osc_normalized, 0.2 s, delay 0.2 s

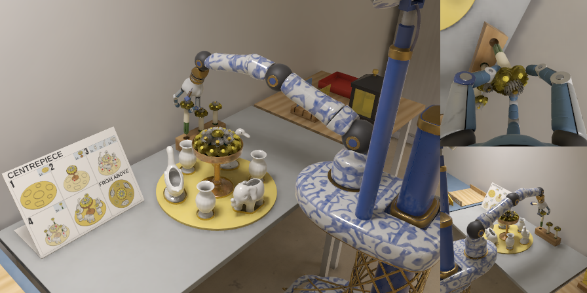R 806 48 218, 43 0 -90, 90 -4 43, 49, tips 0 -32 146, 28 16 146, -29 16 146. Base. Camera -444 1310 1130, 54 -65 -53, -76 -65 1

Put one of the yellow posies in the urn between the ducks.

[-0.003, 0.001, 0.023, 0.000, 0.000, -0.007, 0.35, 0.000, 0.000, 0.000, 0.000, 0.000, 0.000, 0.000, 0.000, 0.000, 0.000, 0.000, 0.000]
